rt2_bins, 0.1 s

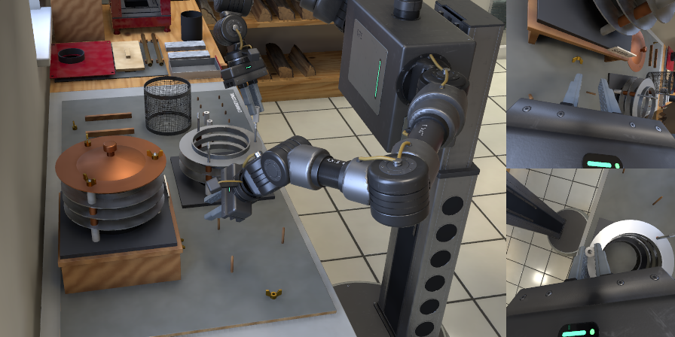R 384 -86 210, -25 43 -87, 86 50 0, 14. L 555 225 138, 47 -52 -71, -14 -84 52, 30. Base. Camera 770 1452 1019, -21 -82 -53, -97 22 3

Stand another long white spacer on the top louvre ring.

0 128 128 126 128 128 128 254 128 128 128 128 128 128 186 128 128 128
